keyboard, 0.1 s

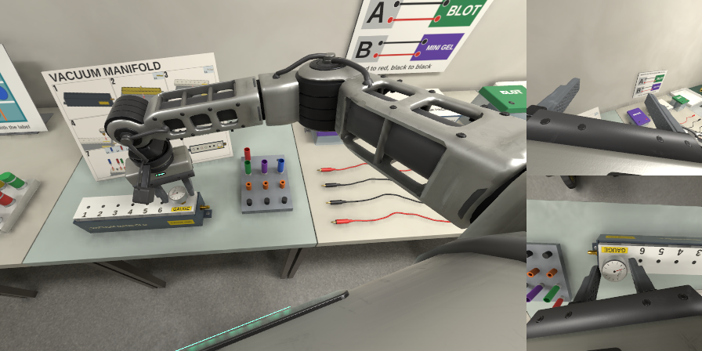R -197 422 255, -1 100 0, -95 0 -33, 48. L -204 -74 268, 40 7 92, 91 13 -40, 110. Base. Head -18 54. Camera 538, 0 81 59, 100 0 0

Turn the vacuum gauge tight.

R> e2 x9
